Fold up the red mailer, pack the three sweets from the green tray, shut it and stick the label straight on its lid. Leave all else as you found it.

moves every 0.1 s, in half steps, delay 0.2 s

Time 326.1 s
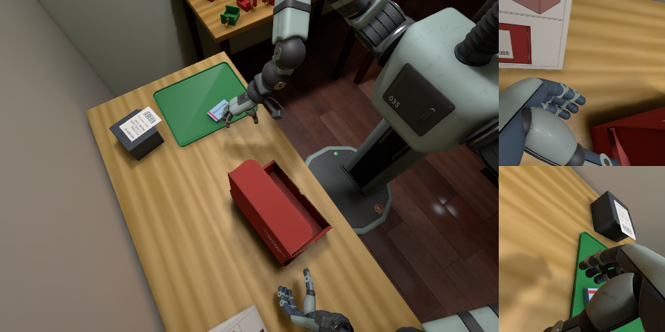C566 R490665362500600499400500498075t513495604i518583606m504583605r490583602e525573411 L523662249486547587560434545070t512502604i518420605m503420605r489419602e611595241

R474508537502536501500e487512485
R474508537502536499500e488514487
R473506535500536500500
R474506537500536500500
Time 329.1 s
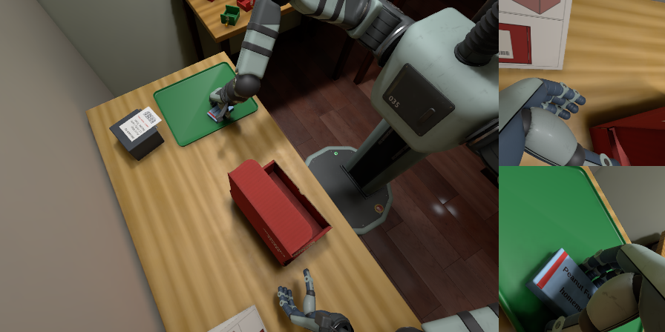C566 R471685386500600500430500571054t513505605i518573605m503572605r490572602e516588399 L523662249486547587560434545070t512502604i518420605m503420605r489419602e611595241

Rt500502500i500499500m500499500r499500500
Rt500508500i500497500m500499500r500499500
Rt500514499i500494500m500498500r500499500
Rt500516498i500493499m500497499r500498500
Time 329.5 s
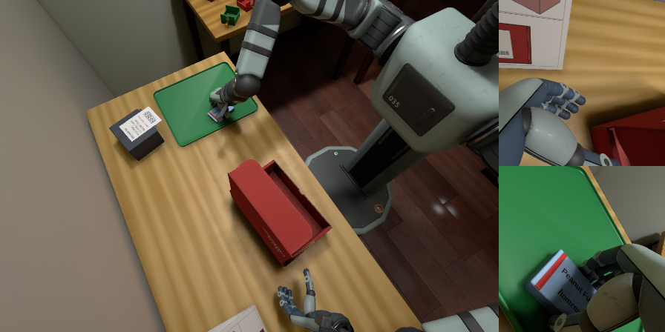C566 R471685386500600500430500571048t513508605i518568605m503568605r489568602e516588399 L523662249486547587561434545070t512502604i518420605m503420605r489419602e611595241

Rt500516498i499492499m500495499
Ri499491499m500494499r500497500
hold
Ri500491499
R502494501
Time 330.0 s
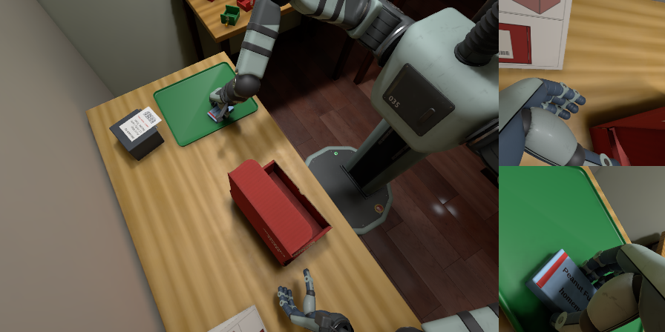C566 R471685386500600500430500571045t513510604i517568605m503568605r489568602e516588399 L523662249486547587560434545070t512502604i518420605m503420605r489419602e611595241

R504474501
R510450499500498500500
R524432489500488500500
R537426476500478500500
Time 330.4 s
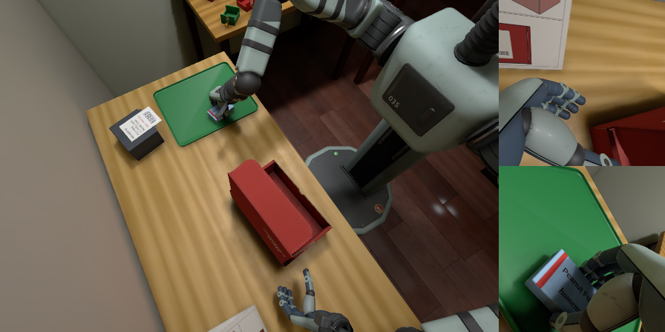C566 R472680385500600500429500571045t513510604i518567605m503568605r489567602e517584401 L523662249486547587560434545070t512502604i518420605m503420605r489419602e611595241

R543436468500468500500
R544454466500464500500
R540468465500464500500e517478516
R534476467500464500500
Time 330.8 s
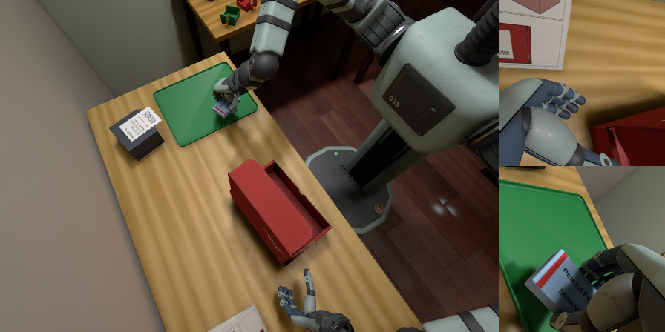C566 R479668380500600500417500556045t513510604i518567605m503568605r489567602e523575404 L524662249486546587561434545070t512502604i518420605m503420605r489419602e611595241

R529482470500462500500
R527486471500462500500
R523490472498464501500
R521492473498464499500
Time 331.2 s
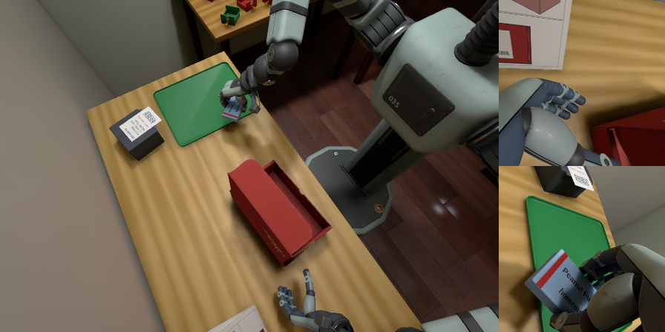C566 R486663373500600500405500531045t513510604i518567605m503567605r489567602e527571408 L523662249486546587560434545070t512502604i518420605m503420605r489419602e611595241

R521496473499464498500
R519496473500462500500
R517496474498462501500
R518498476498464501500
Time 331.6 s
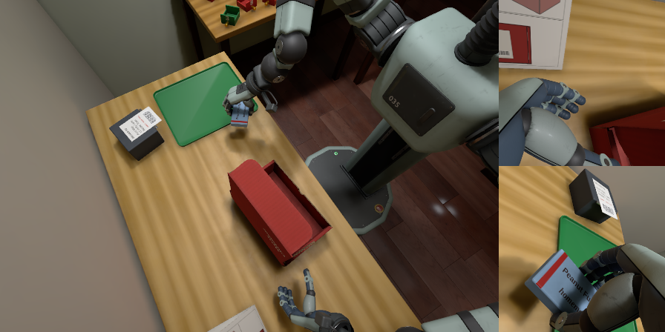C566 R491662365500600500400500500045t513510604i518567605m503568605r489567602e528570413 L523662249486547587561434545070t512502604i518420605m503420605r489419602e611595241

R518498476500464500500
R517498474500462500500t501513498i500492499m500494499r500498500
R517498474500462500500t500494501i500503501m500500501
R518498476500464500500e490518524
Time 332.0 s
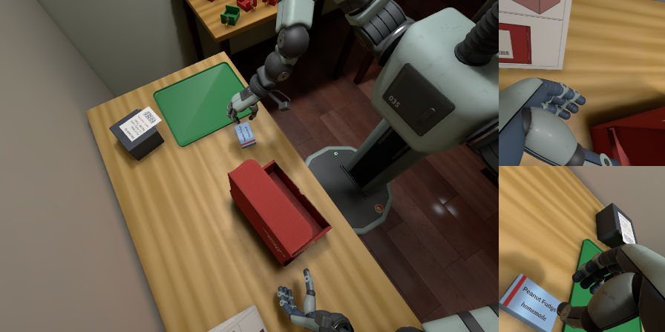C566 R494662359500600500404500472025t513523603i517559604m503562604r489565602e528571418 L524662249486547587561434545070t512502604i518420605m503420605r489419602e611595241

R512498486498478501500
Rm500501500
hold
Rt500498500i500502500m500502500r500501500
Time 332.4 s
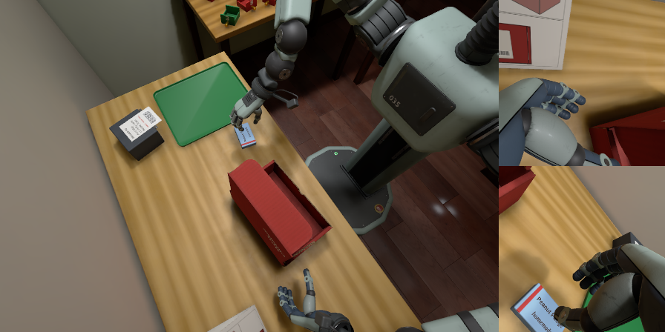C566 R496661356500600500410499456035t513516604i517563605m503563606r489565602e527574422 L523662249486547587561434545070t512502604i518420605m503420605r489419602e611595241

R499508504500502500500
R498518507500504500500t500498500i500502500m500502500
R497522509500504500500t500497500i500503500m500503500r500503500
R497520509500504500500t500498500i500502500m500502500r500502500
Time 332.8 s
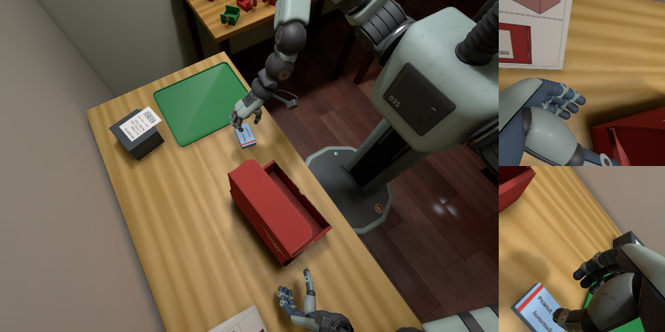C566 R496664356500600500409500457038t513514604i517565605m503565605r489565602e527575421 L524662249486547587561434545070t512502604i518420605m503420605r489419602e611595241

R497520509500504500500t500495500i500504500m500504500r500504500
R496520507500504500500t500498500i500502500m500501500r500502500
R496520507500504500500t500495500i500505500m500504500r500504500
R497520509500504500500t500499500i500501500m500501500r500501500
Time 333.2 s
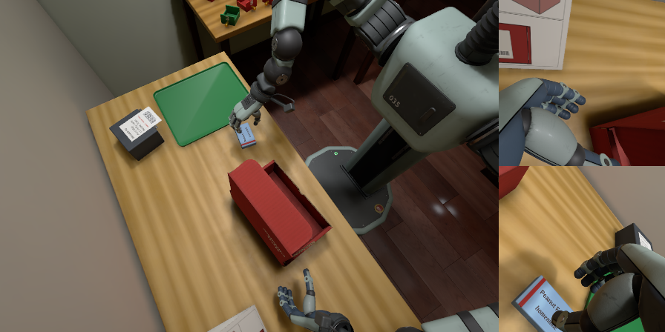C566 R495668358500600500408500460045t513510604i517568605m503568605r489569602e525577421 L523662249486547587561434545070t512502604i518420605m503420605r489419602e611595241

R498520509500504500500t500496500i500504500m500505500r500504500
R498520509t500499500i500501500m500502500r500501500
R497520509500504500500t500495500i500504500m500505500r500505500
R497520509t500498500i500501500m500501500r500501500
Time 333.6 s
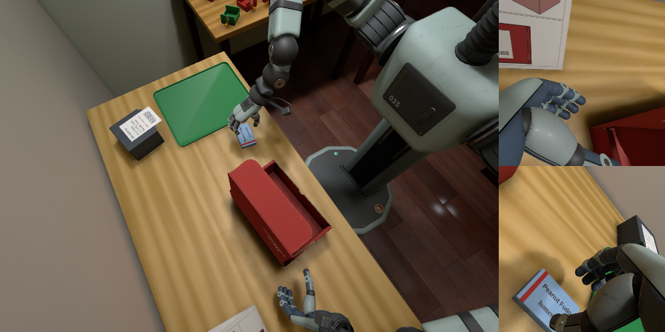C566 R494673360500600500407500462052t512507604i518572605m503572605r489572602e523579420 L523662249486547587560434545070t512502604i518420605m503420605r489419602e611595241

R498524507500504500500t500495500i500504500m500504500r500504500
R499528504t500493500i500507500m500506500r500506500
R499532504t500492500i500508500m500508500r500508500
R501532502
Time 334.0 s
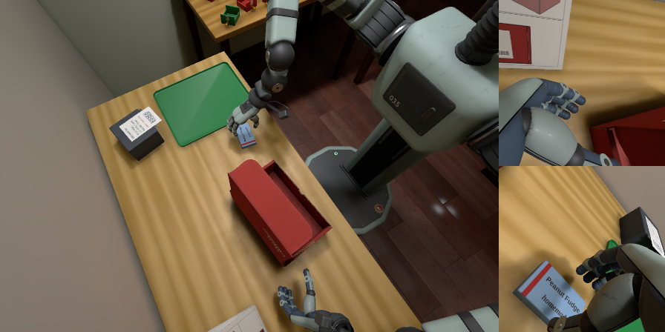C566 R493679361500600500406500465060t512503604i518576606m503576606r489576602e521582419 L523662249486547587561434545070t512502604i518420605m503420605r489419602e611595241

R502530501
R502524501
R502514501
hold
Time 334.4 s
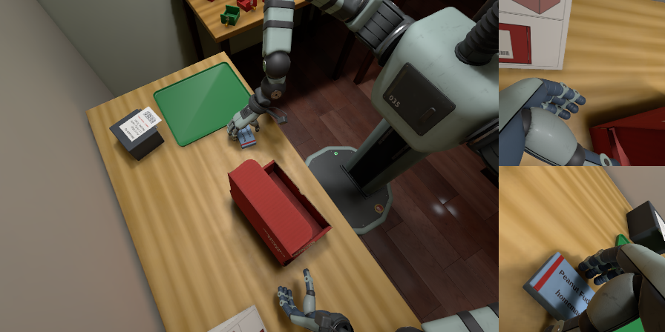C566 R493685361500600500406500465072t512497604i518581605m503581605r489582602e519586417 L523662249486547587560434545070t512502604i518420605m503420605r489419602e611595241

R501498502
Rt500503500i500498500m500498500r500498500
Rt500507500i500495500m500495500r500494500
Rt500510500i500492500m500491500r500491500
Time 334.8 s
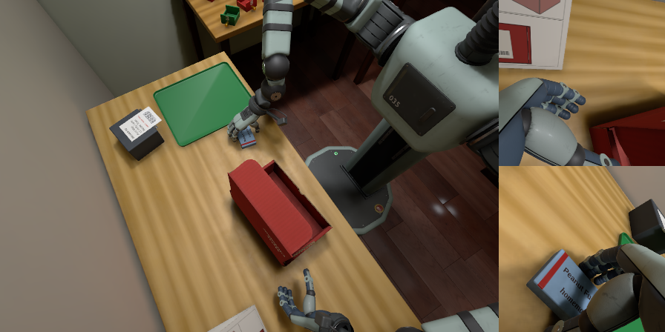C566 R493686361500600500406500465071t512497604i518581605m503581605r489581602e518587417 L523662249486547587561434545070t512502604i518420605m503420605r489419602e611595241

Rt500511500i500490500m500489500r500489500
Rt500511500i500489500m500489500r500489500
Rt500502500i500500499m500500499r500495500
Rt500506500i500499500m500500499r500499500
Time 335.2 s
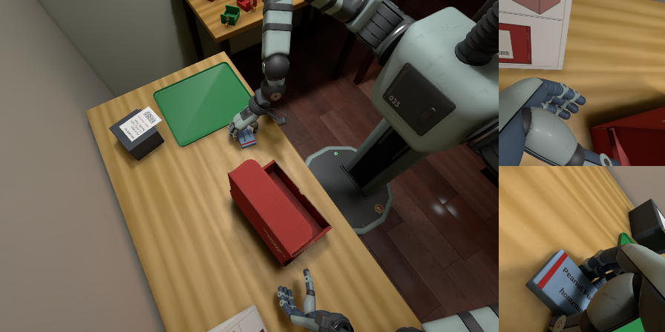C566 R493686361500600500406500465049t512508604i518570606m503570606r489570602e518587417 L523662249486547587560434545070t512502604i518420605m503420605r489419602e611595241

Rt500512499i500497500m500499499r500499500
Rt501515499i500493500m500497500r500498500
Rm500497500
Rt500514498i500491499m500494500
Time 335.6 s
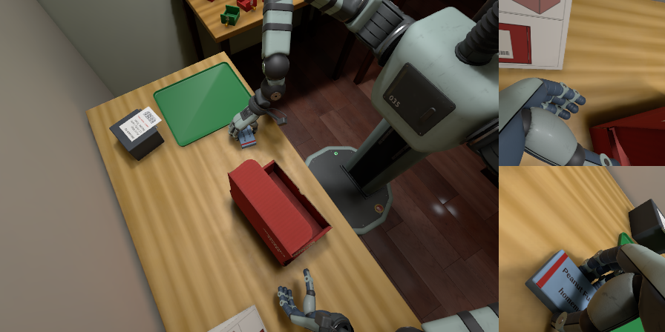C566 R493686361500600500406500465047t513511605i518571605m503571605r489570602e518587417 L523662249486547587561434545070t512502604i518420605m503420605r489419602e611595241

Ri500490499r501497499
Rt500514498
R502494501
R504478501r500497500
R508456498e514478511
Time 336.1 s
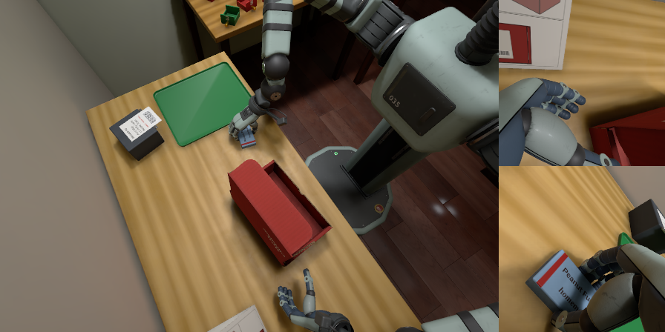C566 R493686361500600500406500465045t513511605i518569605m503569605r490569602e518587417 L523662249486547587560434545070t512502604i518420605m503420605r489419602e611595241

R512438492501494502500
R514430485500486500500
R516438478500476500500
R517450472500470500500
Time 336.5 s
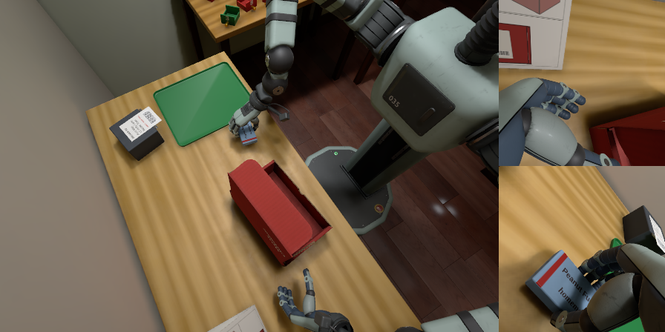C566 R495676360500600500408500462045t513511605i518569605m503569605r489568602e523580420 L523662249486547587560434545070t512502604i518420605m503420605r489419602e611595241

R518458470500470500500
R516462470498470501500
R513468475500474500500
R511476482500480500500
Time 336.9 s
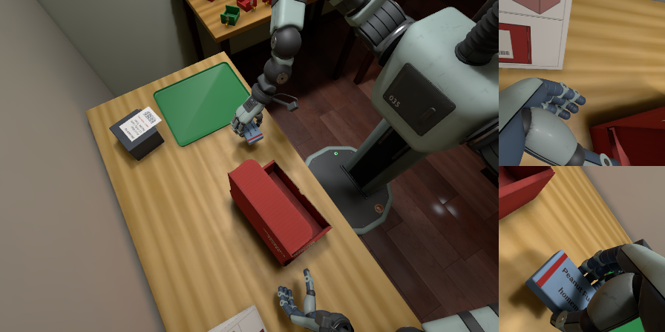C566 R498665354500600500418500443045t513511605i518569605m503569605r489568602e526577424 L523662249486547587560434545070t512502604i518420605m503420605r489419602e611595241

R506488492
R501496498
hold
hold
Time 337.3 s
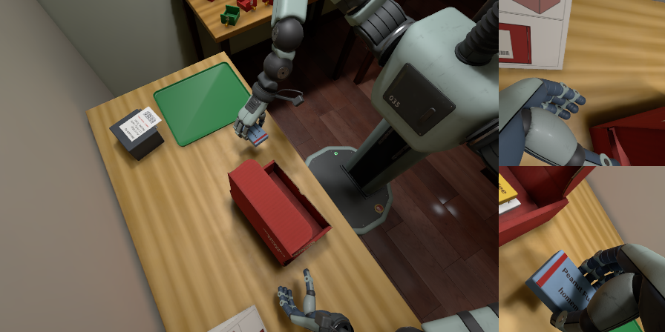C566 R500661350500600500425500434045t513511605i518569605m503569605r489568602e527576425 L524662249486547587561434545070t512502604i518420605m503420605r489419602e611595241

R518498482
R534500460500498500500
R547500440500496500500
R556498429e496480409
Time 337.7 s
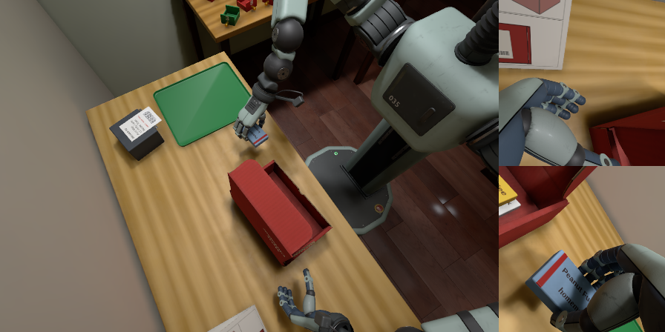C566 R502661347500600500425500434045t513511605i518569605m503569605r489568602e526574419 L523662249486547587560434545070t512502604i518420605m503420605r489419602e611595241

R560498423500498500500
R562500423500496500500
R560500423t499515498i500492500m501496499
R557500424498496501500
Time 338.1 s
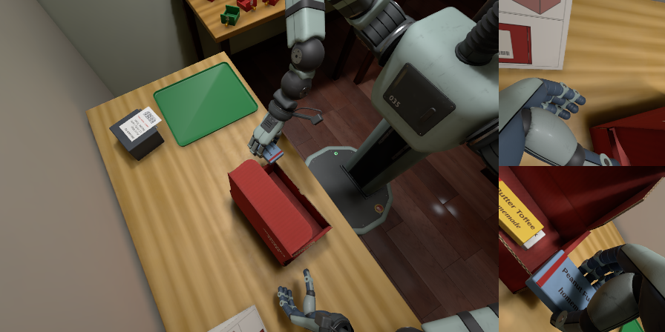C566 R512661334500600500426500432045t513511605i518569605m503569605r489568602e527570404 L523662249486547587560434545070t512502604i518420605m503420605r489419602e611595241

R547500419
R529500416499498498500
R497502415
R469506419
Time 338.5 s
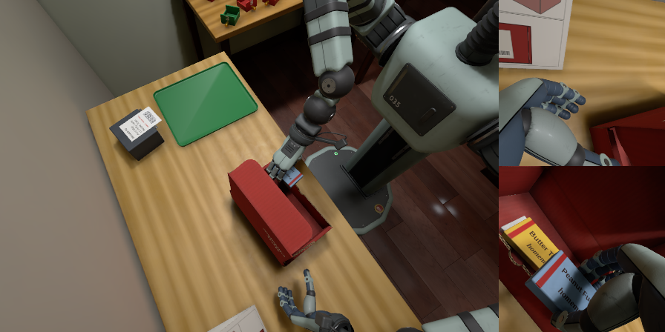C566 R524662313500600500428500430045t513511605i518569606m504569605r489569602e533568378 L524662249486546587561434545070t512502604i518420605m503420605r489419602e611595241

R468524441
R479544466
R490552488e481546472
R498550499
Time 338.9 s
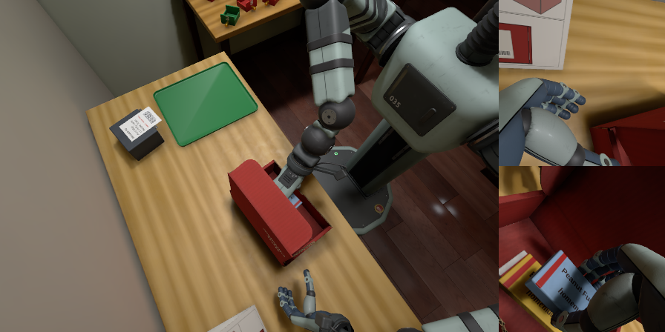C566 R519666298501600501428501430045t513511605i518569606m504569605r489569602e532575367 L523662248486546587560434545070t512502604i518420605m503420605r489419602e611595241

R501542504
R501530504
R501514504
R501504504t500511499i499494500m500497500r500498500
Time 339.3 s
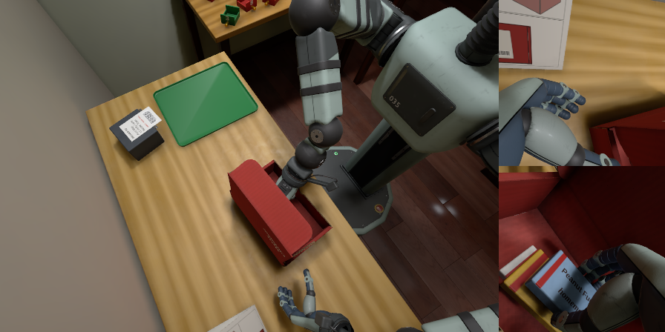C566 R518676297500600500428501430045t513511605i518569606m504569605r489569602e530582364 L523662249486547587561434545070t512502604i518420605m503420605r489419602e611595241

Rt500504500i500498500m500499500r500499500
Rt500499500i500501500m500501500r500501500
R501498502
Ri500501500m500501500r500501500
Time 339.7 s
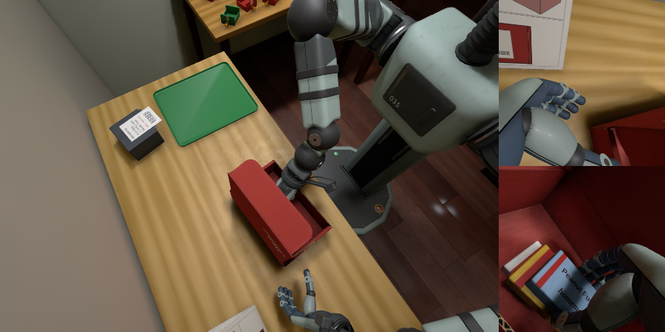C566 R518678297500600500428500430048t513509605i518570606m504570605r489569602e530582364 L524662249486546587561434545070t512502604i518420605m503420605r489419602e611595241

Rt500499500i500501500m500501500r500501500
Rt500498500i500503500m500503500r500503500
Rt500493500i500507500m500506500r500507500
Rt500493500m500506500
Rt500495500i500503500m500504500
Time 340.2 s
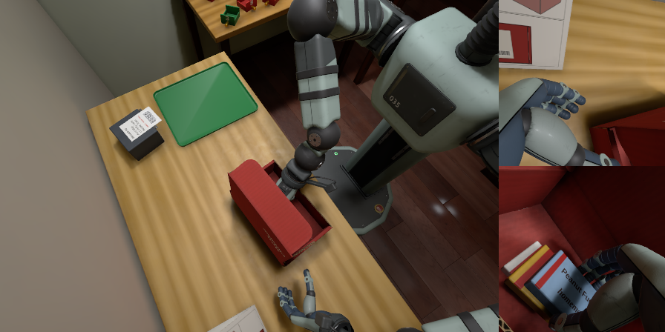C566 R518678296500600500428500430052t513507605i518572606m504572605r489572602e530582364 L524662249486546587561434545070t512502604i518420605m503420605r489419602e611595241

Rm500501500
hold
hold
R501476504
R501450504
